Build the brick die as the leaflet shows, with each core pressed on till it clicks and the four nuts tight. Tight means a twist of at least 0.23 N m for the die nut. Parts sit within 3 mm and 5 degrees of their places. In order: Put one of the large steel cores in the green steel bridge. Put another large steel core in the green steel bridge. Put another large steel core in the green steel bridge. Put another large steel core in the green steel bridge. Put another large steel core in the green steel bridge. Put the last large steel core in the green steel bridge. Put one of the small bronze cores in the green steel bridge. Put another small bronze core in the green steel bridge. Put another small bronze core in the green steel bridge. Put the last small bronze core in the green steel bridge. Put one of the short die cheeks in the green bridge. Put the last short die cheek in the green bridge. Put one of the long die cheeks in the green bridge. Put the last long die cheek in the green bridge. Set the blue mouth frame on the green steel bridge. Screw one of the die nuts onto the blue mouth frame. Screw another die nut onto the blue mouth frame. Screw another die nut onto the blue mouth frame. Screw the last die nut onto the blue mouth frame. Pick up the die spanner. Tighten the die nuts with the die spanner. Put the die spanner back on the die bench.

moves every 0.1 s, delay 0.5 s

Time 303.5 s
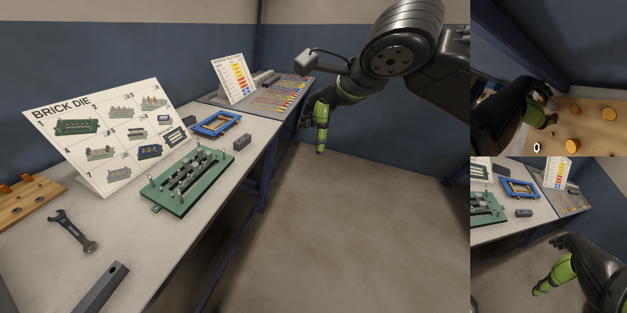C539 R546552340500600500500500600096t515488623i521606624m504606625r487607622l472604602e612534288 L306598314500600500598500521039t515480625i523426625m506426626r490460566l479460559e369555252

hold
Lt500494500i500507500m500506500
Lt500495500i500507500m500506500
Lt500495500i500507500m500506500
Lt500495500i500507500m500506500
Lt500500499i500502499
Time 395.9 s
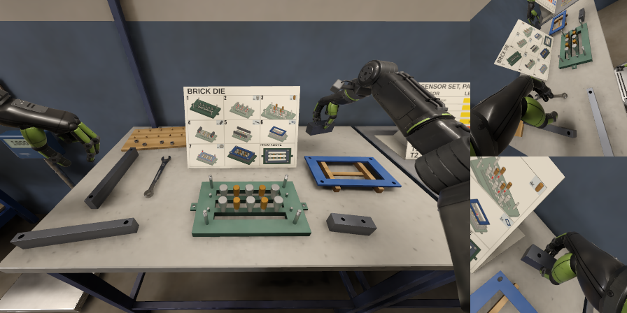C539 R584574396501600500468500595026t515527624i524567625m505567625r490542556l478542551e599547301 L410559325500600500414500450029t515476624i523431626m507431625r490460566l479461560e369541250

hold
hold
hold
R499495498
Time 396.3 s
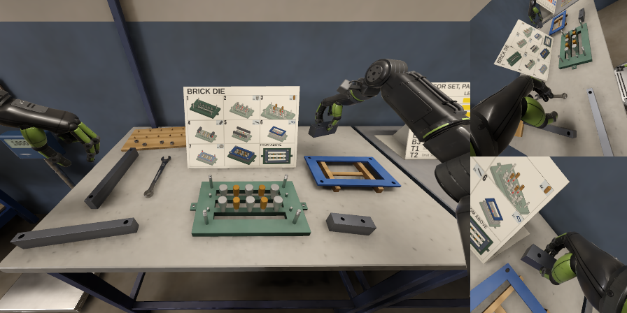C539 R584574392501600500466500594026t515527624i524567625m505567625r490542556l478542551e602547299 L410559325500600500414500450029t515476624i523431626m507431625r490460566l479461560e369541250

R498495497
hold
R500495498
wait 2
B497502500
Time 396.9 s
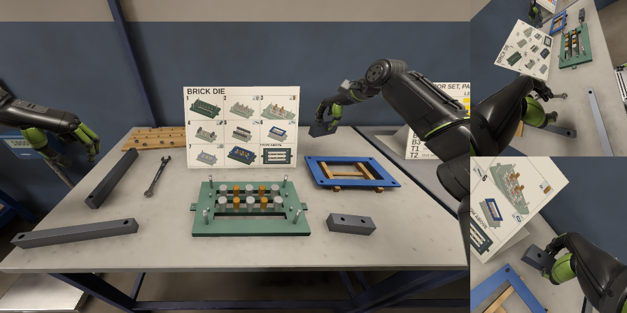C539 R584574392501600500466500594026t515527624i524567625m505567625r490542556l478542551e602547298 L410560325500600500414500450029t515476624i523431626m507431625r490460566l479461560e369541250

B488507500
B476513501
B465520502
B456525502
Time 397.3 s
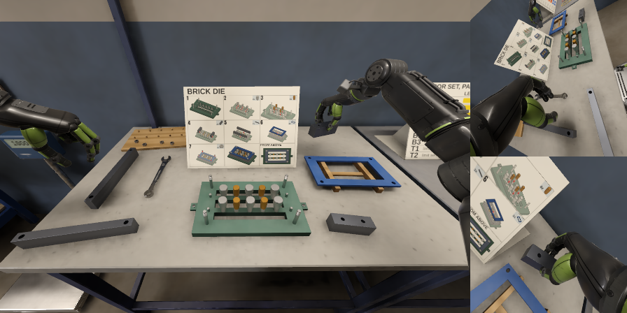C539 R584574392501600500466500594026t515527624i524567625m505567625r490542556l478542551e602547298 L410560325500600500414500450029t515476624i523431626m507431625r490460566l479461560e369541250

B450528502
B449529502
B450529502
B453527501
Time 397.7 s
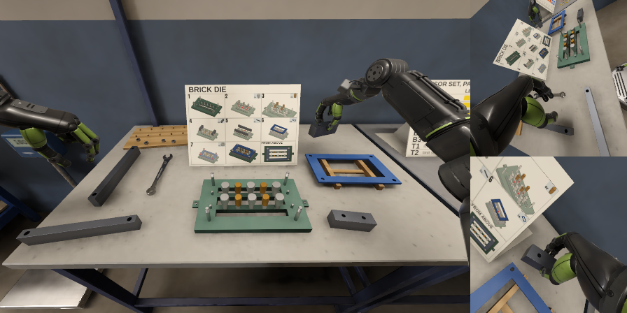C539 R583574391501600500466501594026t515527624i524567625m505567625r490542556l478542551e601547294 L410560324500600499414499450029t515476624i523431626m507431625r490460566l479461560e366541245

B461522501
B471516501
Rt503537483r500501500 B483510501
hold
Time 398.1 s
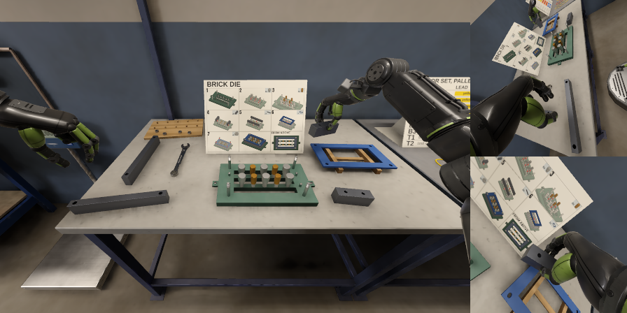C539 R584573392501600500466500594026t515527624i524567625m505567625r490542556l478542551e601547296 L410559325500600500414500450029t515476624i523431626m507431625r490460566l479461560e368541247

hold
hold
hold
hold
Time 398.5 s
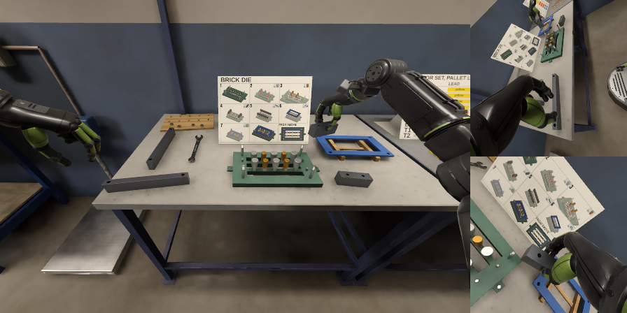C538 R584573393501600501466500594026t515527624i524567625m505567625r490542556l478542551e603547300 L411560326500600500414500450029t515476624i523431626m507431625r490460566l479461560e370541251

hold
hold
hold
hold
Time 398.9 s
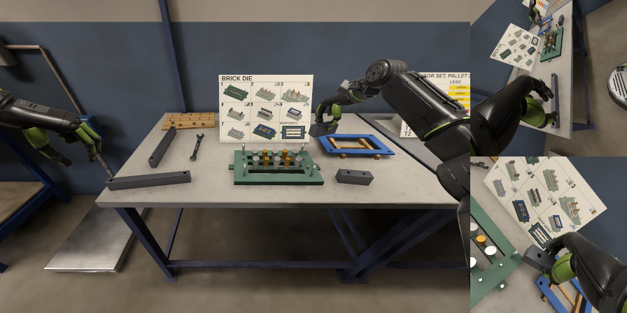C539 R584574392501600500466501594026t515527624i524567625m505567625r490543556l478542551e602547298 L410560325500600499414500450029t515476624i523431626m507431625r490460566l479461560e369541249

hold
R492495496
R483495493500499500500
R472496491500493500500
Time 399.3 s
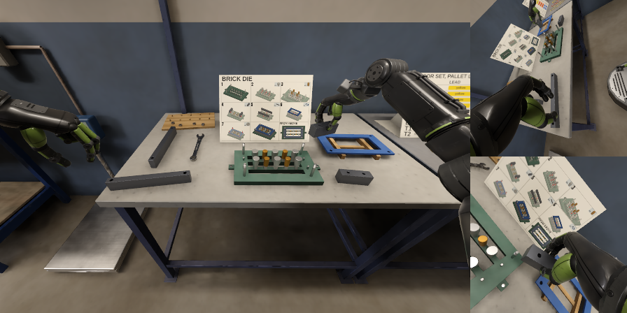C539 R584573392501600500466500594026t515527624i524567625m505567625r490543556l478542551e603547299 L410559325500600500414500450029t515476624i523431626m507431625r490460566l479461560e369541250

R466496490500487500500
R461496489500483500500
R460495488500481500500
R459496488500481500500
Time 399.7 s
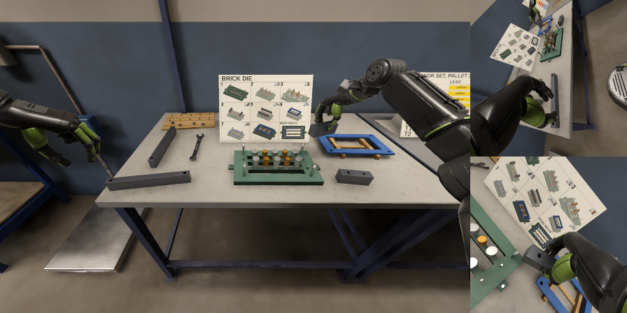C539 R581574391501600500466500594026t515527624i524567625m505567625r490543556l478542551e603547298 L410560325500600500414500450029t515476624i523431626m507431625r490460566l479461560e369541250

R460496488500481500500e487498508
R460496488500481501500
R460495488500481501500
R460497488499481500500
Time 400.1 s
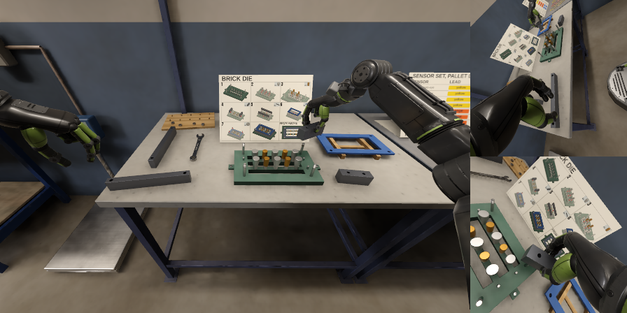C539 R566574388501600500448501585026t515527624i524567625m505567626r490543556l478542551e600549300 L410560325500600500414500450029t515476624i523431626m507431625r490460566l479461560e369541250

R461496489500481500500
R461496489500481500500
R460496488500481501500
R461497488500481501500
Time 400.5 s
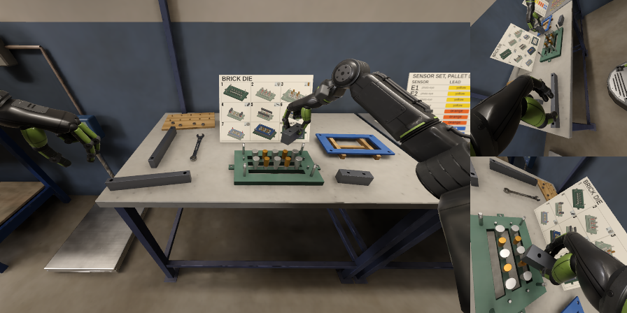C539 R548574383501600500425500566026t515527624i524567625m505567626r490543556l478542551e594549304 L410560325500600500414500450029t515476624i523431626m507431625r490460566l479461560e369541250

R461500488500481500500e470495510
R463506489500482500500
R468512491500483500500
R479519493500485501500
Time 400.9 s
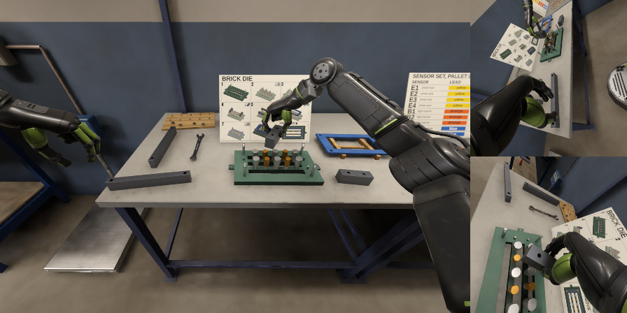C539 R530574379501600500409501542026t515527624i524567625m505567626r490543556l478542551e584550309 L410560325500600500414500450029t515476624i523431626m507431625r490460566l479461560e369541250

R490521495500489501500
R498517497500495500500
R500511498
R501503499
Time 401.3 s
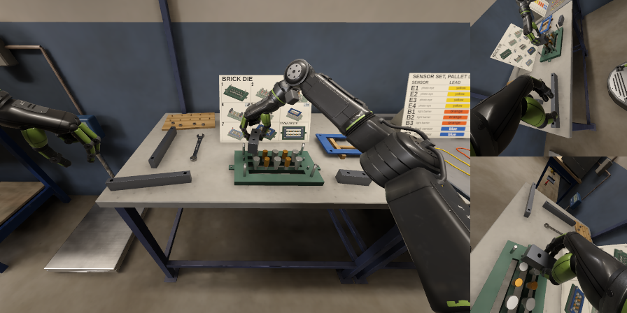C539 R514578374501600500401501515026t515527624i524567625m505567626r490543556l478542551e572551313 L410560325500600500414500450029t515476624i523431626m507431625r490460566l479461560e370541250

R501498498500500500500
hold
hold
hold
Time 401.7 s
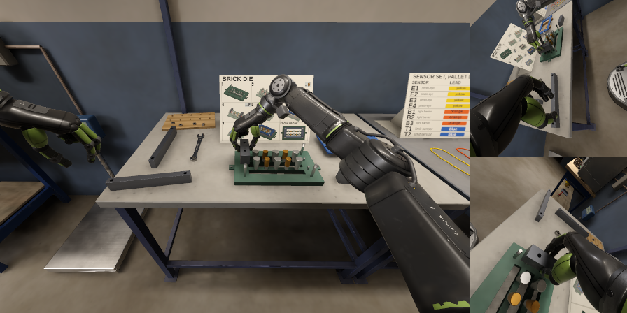C539 R509587373501600500400501501026t515527624i524567625m505567626r490543556l478542551e569556313 L411560325500600500414500450029t515476624i523431626m507431625r490460566l479461560e370541250

hold
R502496499
hold
R502496499
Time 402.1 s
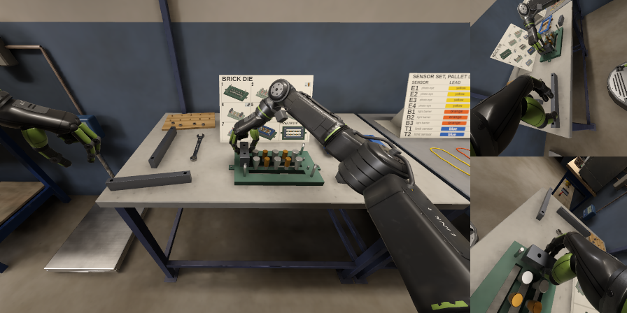C539 R509588373501600499400501501026t515527624i524567625m505567626r490543556l478542551e569556313 L411560325500600500414500450029t515476624i523431626m507431625r490460566l479461560e370541250

hold
hold
hold
R501501497i497479493m500479490
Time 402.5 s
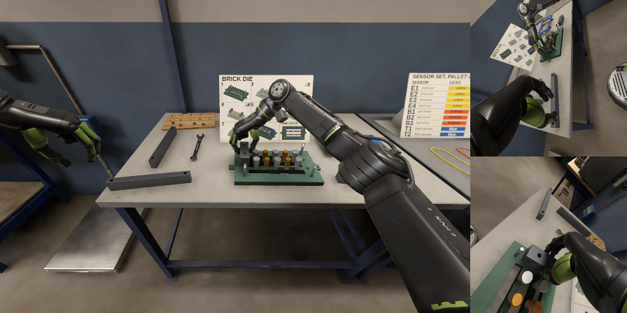C539 R509589373501600499400501501026t515527624i524567625m505567626r490543556l478542551e569556313 L411560325500600500414500450029t515476624i523431626m507431625r490460566l479461560e370541250

R501506497501499501500
R501507498
R501503498
R501500498
R501499498
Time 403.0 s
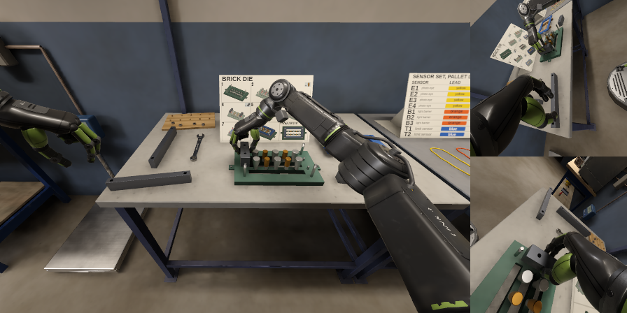C539 R509589373501600499400501501026t515527624i524567625m505567625r490543556l478542551e569557313 L411560325500600500414500450029t515476624i523431626m507431625r490460566l479461560e370541250

R500500498
R501501499
R501502499
R501502498
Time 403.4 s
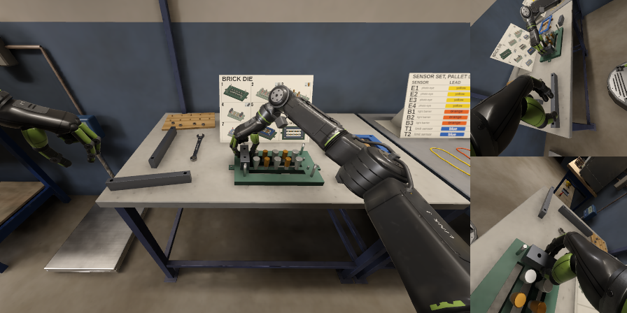C539 R509593373500600500400500500026t515526624i523567625m505567625r490543556l478542551e570559313 L411560325500600500414500450029t515476624i523431626m507431625r490460566l479461560e370541250

R501502498
R501501499
R501500499
hold
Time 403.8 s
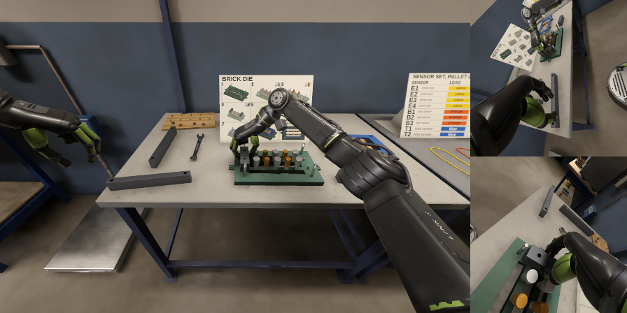C539 R509595373500600500400500500026t515526624i523567625m505567625r490543556l478542551e570560313 L411560325500600500414500450029t515476624i523431626m507431625r490460566l479461560e370541250

R501501499
hold
hold
R501496499
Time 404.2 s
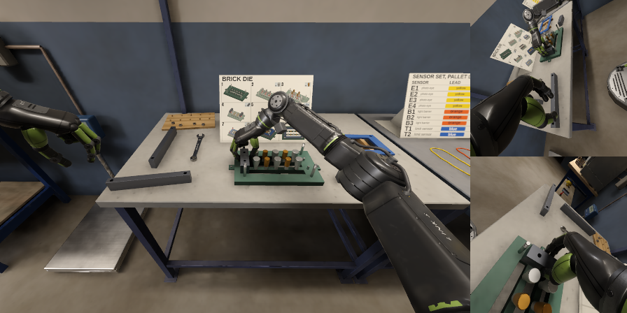C539 R509597373500600500400500500025t515526624i523567625m505567625r490543556l478542551e570561313 L411560325500600500414500450029t515476624i523431626m507431625r490460566l479461560e370541250

hold
hold
hold
R501496498
hold
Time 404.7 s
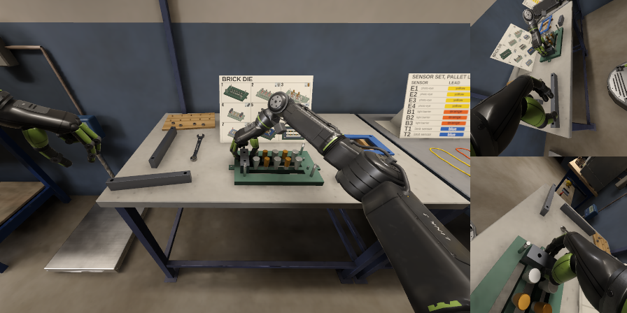C539 R509597373500600500400500500025t515526624i523567625m505567625r490543556l478542551e570561313 L411560325500600500414500450029t515476624i523431626m507431625r490460566l479461560e370541250

hold
hold
hold
hold
Rt503537484
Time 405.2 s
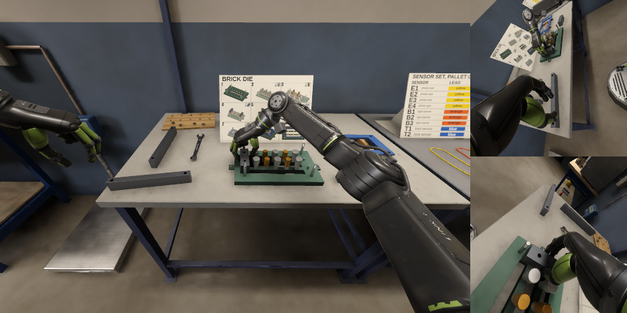C539 R509597373500600500400500500025t515526624i523567625m505567625r490543556l478542551e571561313 L411560325500600500414500450029t515476624i523431626m507431625r490460566l479461560e370541250

hold
R501499498t502531489i498483495m500483493
R501501499t500512497i499494498m500493498
R501503499t500499500i500501500m500501500
Rt500497500i500503500m500503500
Rt500496500i500505500m500505500
Rt501492500i501509500m500509500r500500503l500499503
Rt501494500i501506500m500506500r500500504
Rt501497500i501502500m501503500r500499503l501497504
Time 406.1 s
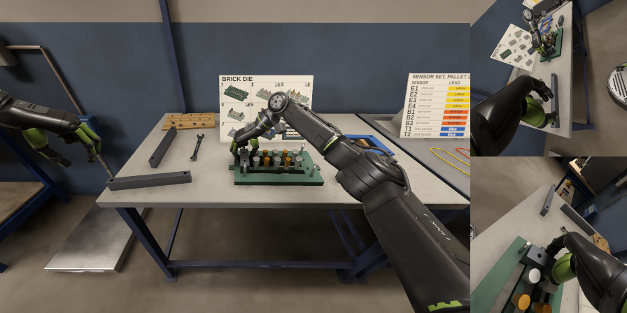C539 R509597373500600500400500500028t514525624i522568625m505567626r490543556l478542551e571562313 L411560325500600500414500450029t515476624i523431626m507431625r490460566l479461560e370541250

Rr500498506l501498503
Rt500501500l501499503
Rr500500503
Rr500500502l500500502
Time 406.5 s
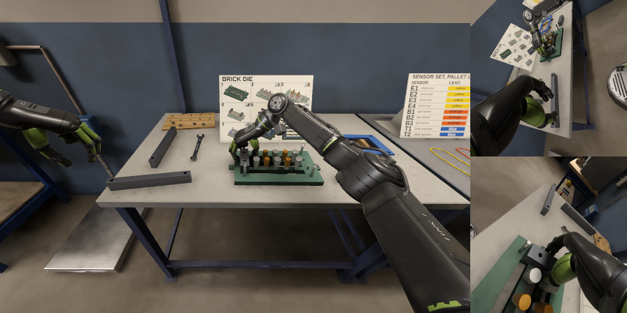C539 R509598373500600500400500500043t515518624i523576625m506576626r490543559l478541554e570562313 L411560325500600500414500450029t515476624i523431626m507431625r490460566l479461560e370541250

R501498499l500500502
R501495499
R501491499r500499501
R501484498500501500500
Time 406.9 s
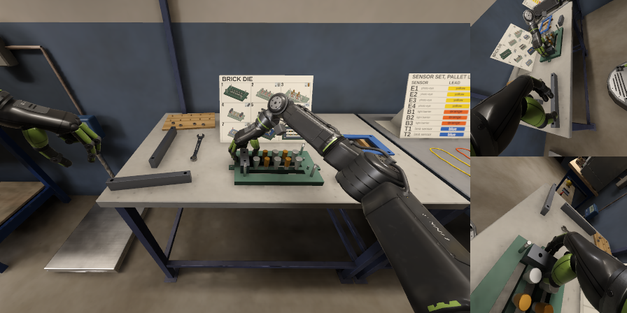C539 R509598373500600500400500500042t515518624i523575625m506576626r490541564l479539557e570562313 L411560325500600500414500450029t515476624i523431626m507431625r490460566l479461560e370541250

R502476498500503500500
R514465496500511500500
R530459494500521500500
R548468491500527500500e554489482
R560484488500529500500
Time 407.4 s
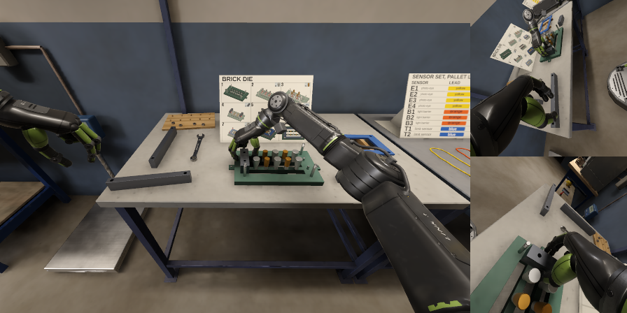C539 R509595373500600500400500500042t515518624i523575625m506576626r490540566l479539559e570560313 L411560325500600500414500450029t515476624i523431626m507431625r490460566l479461560e370541250

R564495487500529500500
R565499487499529500500
R565499488499528500500
R565499488499529500500
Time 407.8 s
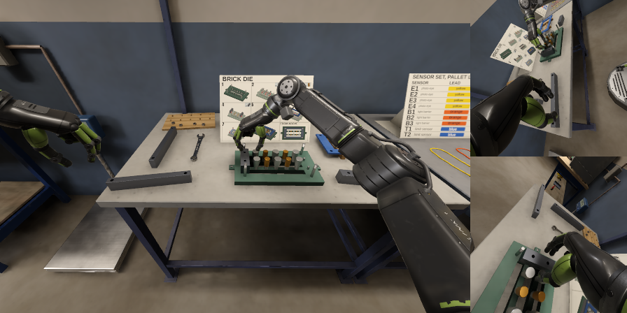C539 R518581372500600500403500523042t515518624i523575625m506576626r490540566l479539559e586555309 L411560325500600500414500450029t515476624i523431626m507431625r490460566l479461560e370541250

R565500488500529500500e536496462
R566500487500529500500
R564499487499528500500
R564500488499528500500
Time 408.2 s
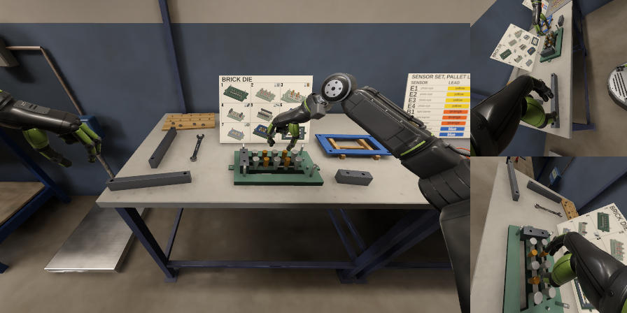C539 R546579367501600500422500563042t515518624i523575625m506576626r490540566l479539559e609556294 L410560325500600500414500450029t515476624i523431626m507431625r490460566l479461560e369541250

R563506489500528500500
R560514489500528500500
R543525492500525500500
R525536495500521499500
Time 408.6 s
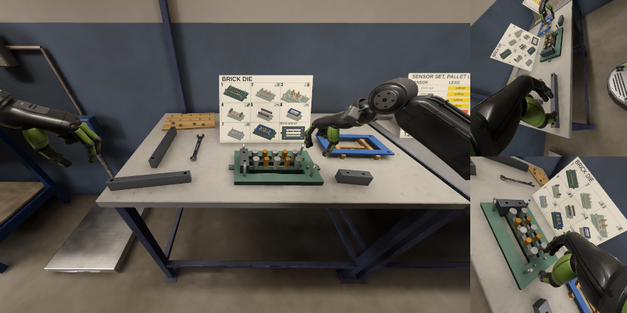C539 R574579362500600500456500590042t515518624i523575625m506576626r490540566l479539559e623555277 L410560325500600500414500450029t515476624i523431626m507431625r490460566l479461560e369541251

R510533498500512499500
R503524499
R500511499500501500500
R499503499
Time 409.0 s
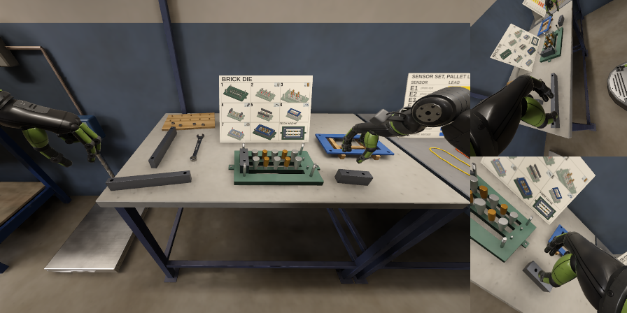C539 R601583357500600500498500600042t515518624i523575625m506576626r490540566l479539559e629557264 L410560326500600500414500450029t515476624i523431626m507431625r490460566l479461560e369541251

hold
hold
hold
hold
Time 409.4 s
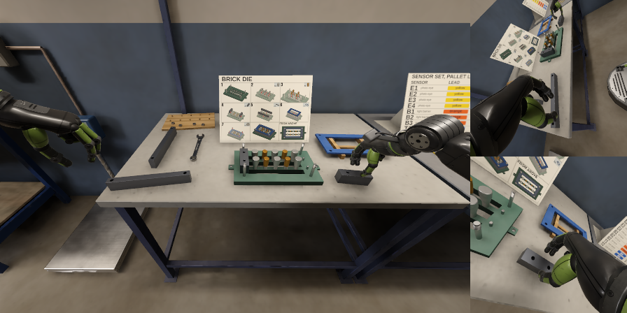C539 R605596356500600500513500599042t515518624i523575625m507576626r490540566l479539559e630559262 L410560326500600500414500450029t515476624i523431626m507431625r490460566l479461560e369541251

R499499500
hold
R499499500
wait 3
R500503499t500496500i500504500m500503500
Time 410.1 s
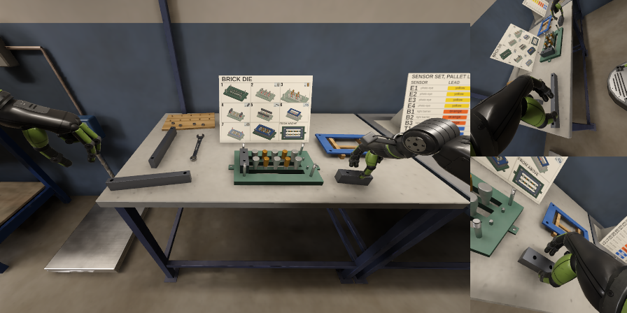C539 R605596357500600500513500599042t515518624i523575625m507576626r490540566l479539559e630559262 L410560326500600500414500450029t515476624i523431626m507431625r490460566l479461560e369541251

R500506498
R501509498m500503500
R501509499
R500508499
R500505499
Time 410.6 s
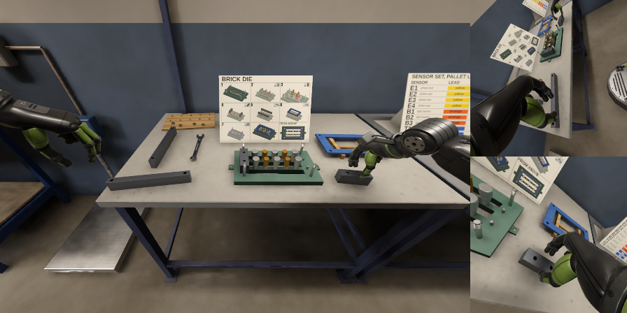C539 R605597357500600500513500599043t515518624i523576625m507576626r490540566l479539559e630559262 L410560326500600500414500450029t515476624i523431626m507431625r490460566l479461560e369541251

hold
hold
hold
Rt500506500i500495500m500494500
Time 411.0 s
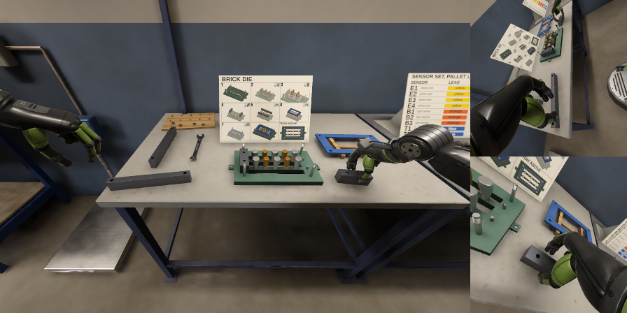C539 R605601356500600500513500599050t515514624i523579625m507579626r490540566l479539559e630560262 L410560326500600500414500450029t515476624i523431626m507431625r490460566l479461560e369541251

hold
Ri500495500m500494500
Rt500504500i500495500m500494500
Rt500503500i500495500m500494500
Rt500503500i500495500m500494500
Rt500504500i500495500m500494500
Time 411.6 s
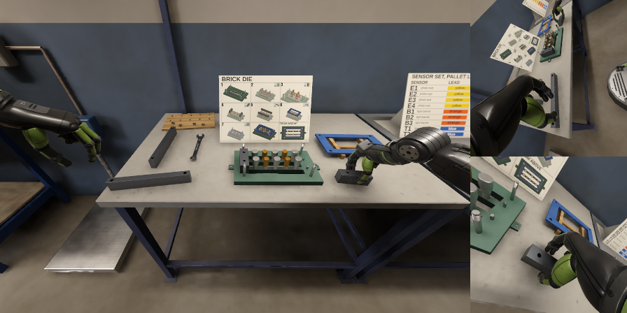C539 R605602356500600500513500599044t515517624i523576625m507576626r490540566l479539559e630560262 L410560326500600500414500450029t515476624i523431626m507431625r490460566l479461560e369541251

Rt500504500i500495500m500499499
Rt500501500i501500500
Rt501514497i499493498m499491497r500500499l500500499
Rt503528491i498486496m499483494r500500497l500500498
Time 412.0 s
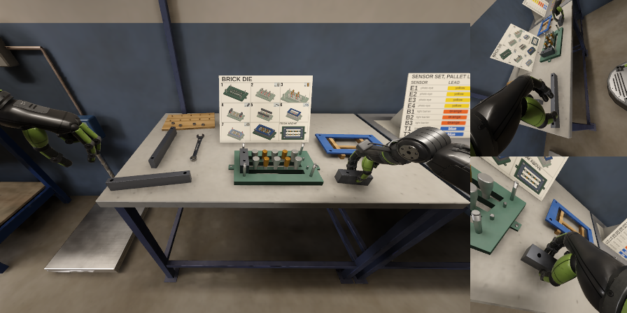C539 R605602356500600500513500599033t515522624i523570625m507569626r490540566l479539559e630560262 L410560326500600500414500450029t515476624i523431626m507431625r490460566l479461560e369541251

Rt504538484i497480493m499478491l501500497
Rr500500497
R500498499t504538484i498480493m499478491r500500497l501501497e500496501
R500496499r500500497
R500494499m498478490r500500497l500500498
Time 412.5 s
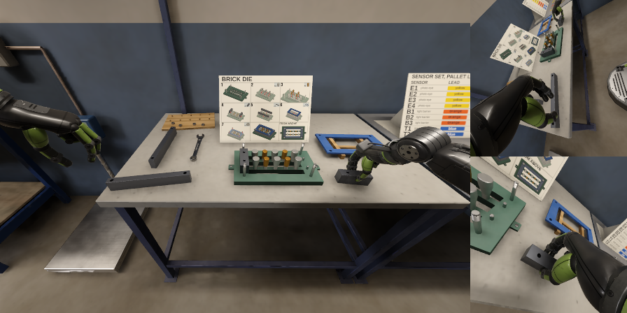C539 R605602356500600500513500599026t515526624i523567625m506567625r490540564l478539558e630560262 L410560325500600500414500450029t515476624i523431626m507431625r490460566l479461560e369541251

R499489499t504538483r500500497l500500498
R499482499
R499474499501504500500
R500468499500510500500r500501498l500501499
R498466500500514499500
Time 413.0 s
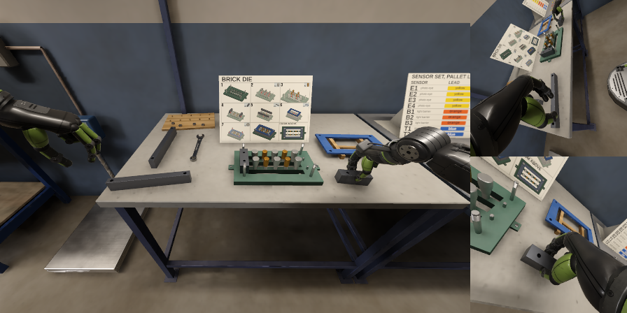C539 R605602356500600499513500599026t515526624i524566625m508566626r490540561l479540554e630559261 L410560325500600500414500450029t515476624i523431626m507431625r490460566l479461560e369541251

R497468500500516499500
R494470501500518500500r499501499l500501499
R492472503500519500500
R488474505500519500500
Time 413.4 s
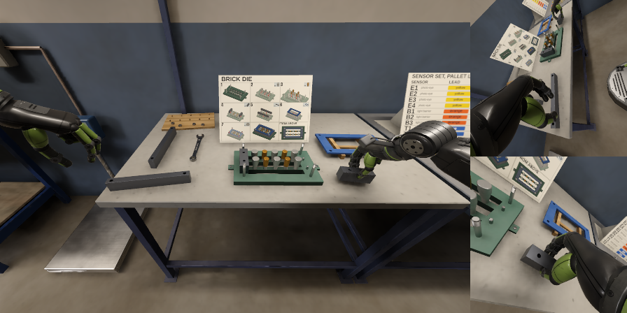C539 R605595356500600499518501598026t515526624i524566625m506566626r491540558l479540553e630558263 L410560325500600500414500450029t515476624i523431626m507431625r490460566l479461560e369541250

R484477506500518500500r500502499
R480481507500518499500e482490529
R478485509500518499500e480490529
R476489510500518500500
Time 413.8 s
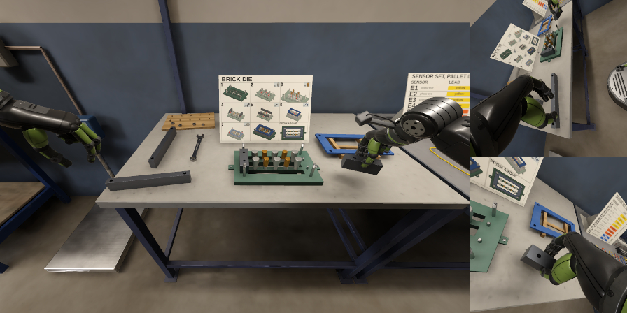C539 R603583357500600499542501591026t515526624i524566625m506566626r490541557l478541551e626555270 L410560325500600500414500450029t515476624i523431626m507431625r490460566l479461560e369541250

R476492509500518500500
R476494509500518500500e474491527
R477496509500518500500e474486524
R476497509500519499500e472481522
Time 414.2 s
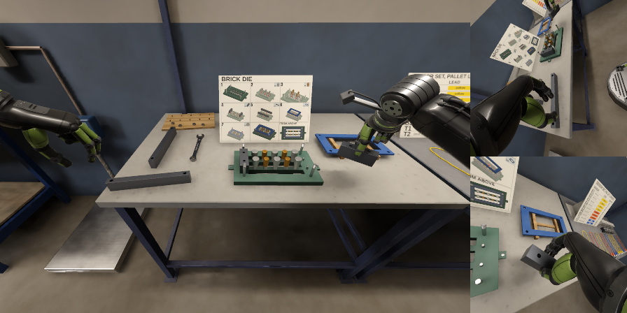C539 R596576360500600499566500575026t515526624i524566625m506566626r490543556l478541551e619552283 L410560325500600500414500450029t515476624i523431626m507431625r490460566l479461560e369541250

R476497510500518500500e470480521
R477499510500518500500e468485520
R478501509500518500500e467485518
R479505508500518500500e467487516
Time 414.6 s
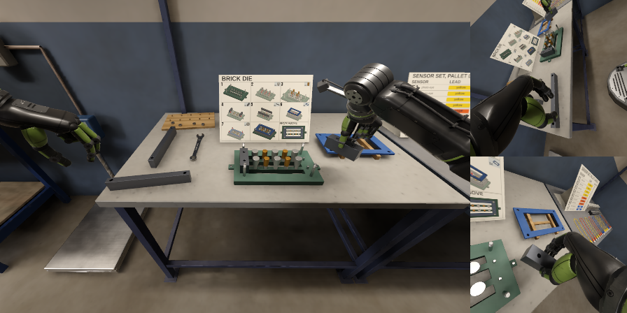C539 R586574365500600499584500554026t515526624i524566625m506566626r490543556l478541551e608548294 L410559325500600500414500450029t515476624i523431626m507431625r490460566l479461560e369541250

R482508507501518500500e468492515
R486512505501516500500e473495511
R493516502500512500500e481497507
R498514500500507500500e490500504
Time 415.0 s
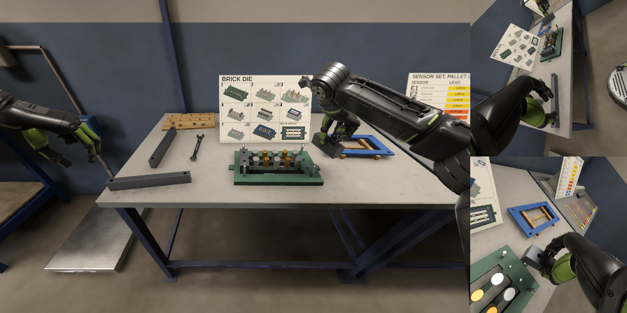C539 R576575370500600499596500529025t515526624i524566625m506566626r490543556l478541551e594541303 L410560325500600500414500450029t515476624i523431626m507431625r490460566l479461560e369541250

R500511499e496502502
R501507498e499501501
Re500501500
hold
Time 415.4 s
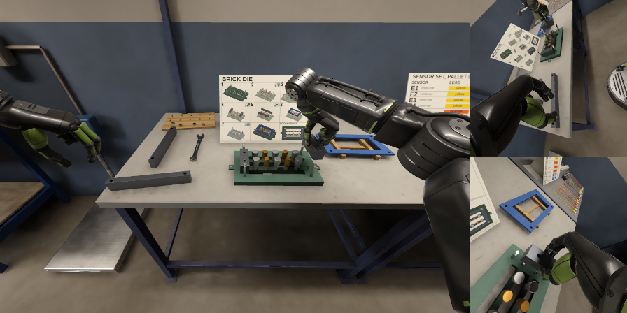C539 R568581373501600500600499504025t515526624i524566625m506566626r490543556l478541551e583539308 L410560325500600500414500450029t515476624i523431626m507431625r490460566l479461560e369541250

hold
hold
hold
hold
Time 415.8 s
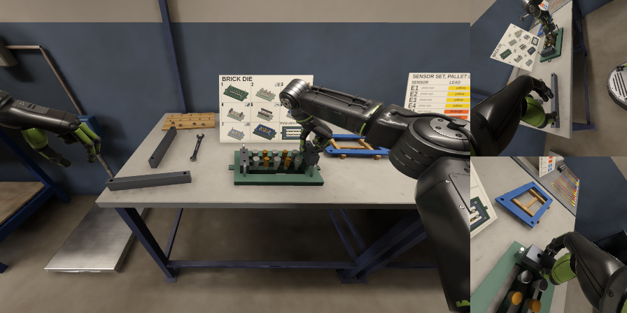C539 R568588373501600500600499500025t515526624i524566625m506566626r490543556l478541551e583540308 L410560325500600500414500450029t515476624i523431626m507431625r490460566l479461560e369541250

hold
R502495498
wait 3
R500504499e497497501
R500511499499499500500e496497501
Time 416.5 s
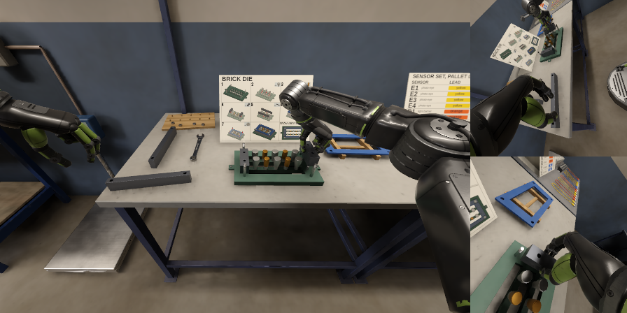C539 R568587373501600500600499500025t515526624i524566625m506566626r490543556l478541551e583540308 L410560325500600500414500450029t515476624i523431626m507431625r490460566l479461560e369541250

R501509498e497497501
R501503498e498496500
R501500498e498496500
R500500499e497499501
